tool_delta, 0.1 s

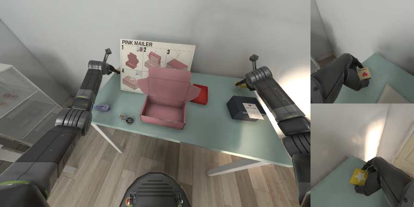R 558 435 513, -2 82 57, 100 0 4, 33, tips 15 13 124, 15 78 125, 6 44 63, -10 42 56, -22 41 51. L -285 439 665, 45 75 49, 74 0 -67, 21, tips 16 -20 125, 16 -69 126, 6 -44 65, -10 -41 59, -21 -41 53. Base. Head 0 42. Camera 1269, 0 77 63, 100 0 0

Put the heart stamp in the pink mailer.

R494467457510500486485t501515498i501485498m500500500r499501500l500500500 L498521458492501508485t500491498i501509497m500500500r499499499l500500500 B500500500
